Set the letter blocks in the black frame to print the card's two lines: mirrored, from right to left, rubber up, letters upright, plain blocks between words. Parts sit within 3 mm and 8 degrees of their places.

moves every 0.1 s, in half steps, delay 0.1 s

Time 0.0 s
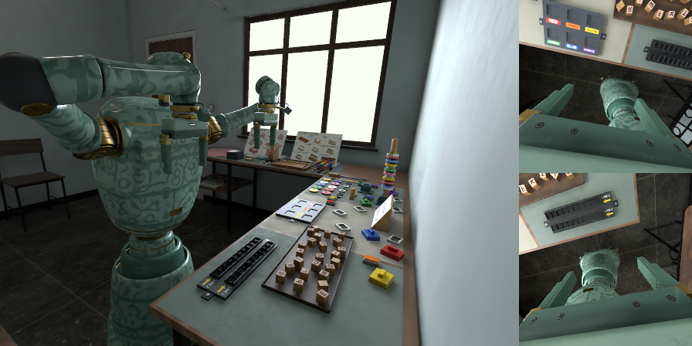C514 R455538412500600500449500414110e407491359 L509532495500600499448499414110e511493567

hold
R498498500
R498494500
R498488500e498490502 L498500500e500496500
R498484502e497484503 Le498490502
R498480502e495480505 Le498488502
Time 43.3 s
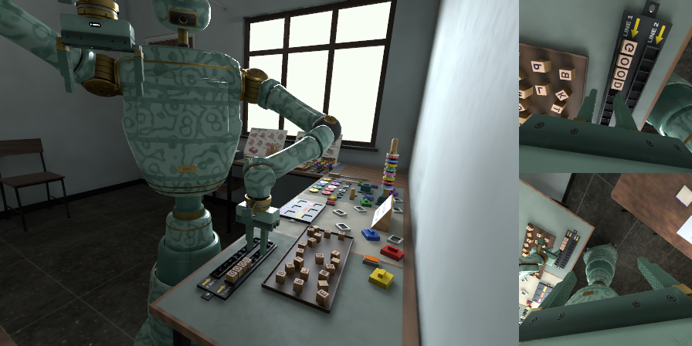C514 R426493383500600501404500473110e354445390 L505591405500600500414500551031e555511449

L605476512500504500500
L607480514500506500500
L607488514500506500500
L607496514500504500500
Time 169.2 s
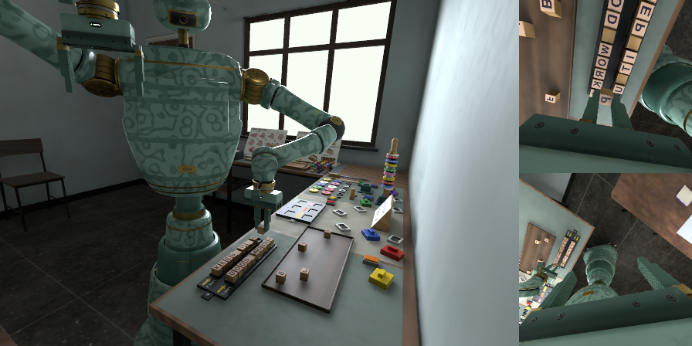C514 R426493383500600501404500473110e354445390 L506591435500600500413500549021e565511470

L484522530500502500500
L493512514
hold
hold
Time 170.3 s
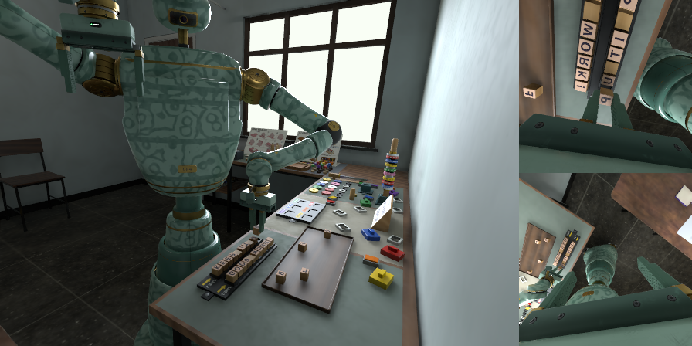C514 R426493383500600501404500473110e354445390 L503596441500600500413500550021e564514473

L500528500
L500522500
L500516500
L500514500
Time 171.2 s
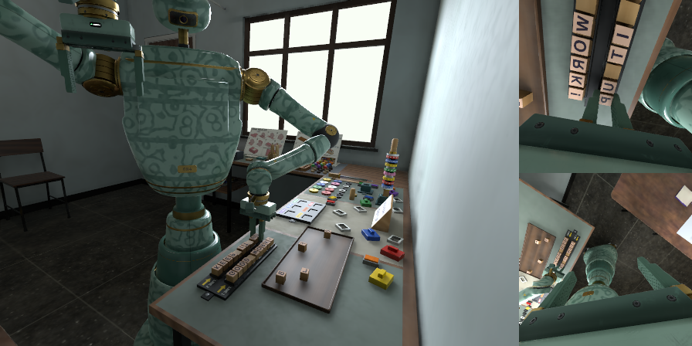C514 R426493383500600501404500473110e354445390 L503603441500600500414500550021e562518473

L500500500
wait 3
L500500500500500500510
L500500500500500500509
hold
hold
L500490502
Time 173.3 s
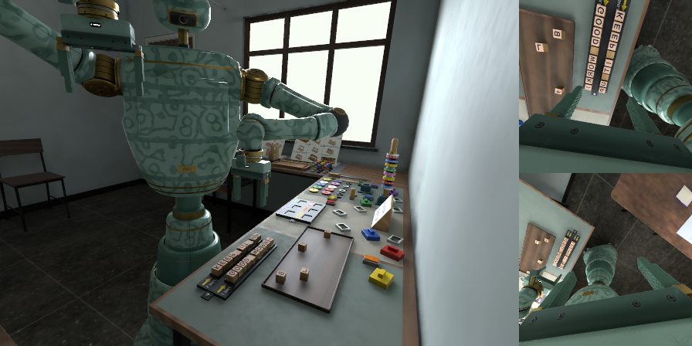C514 R426493383500600501404500473110e354445390 L497566429500600500413500550080e563505458

hold
hold
hold
hold
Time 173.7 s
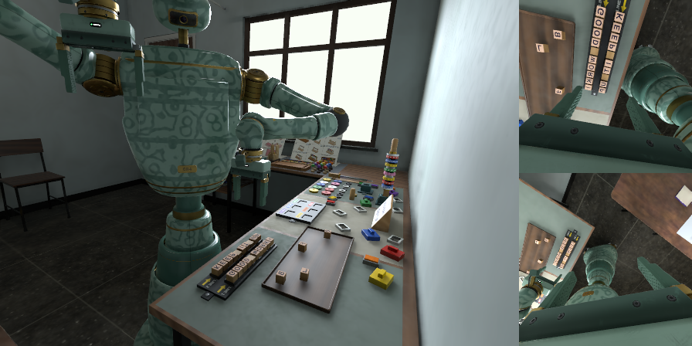C514 R426493383500600501404500473110e354445390 L497565429500600500413500550080e563504458

hold
hold
hold
hold
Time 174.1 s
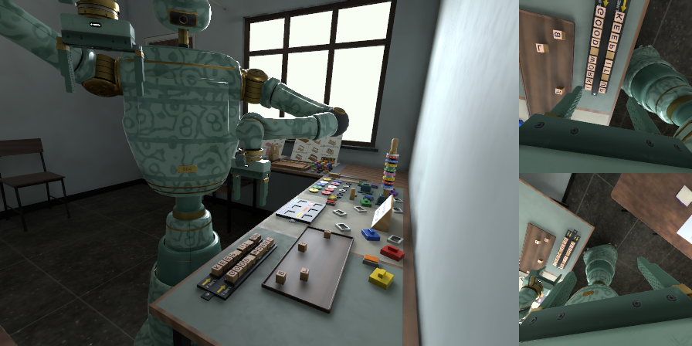C514 R426493383500600501404500473110e354445390 L496566429500600500413500550080e563504458

done
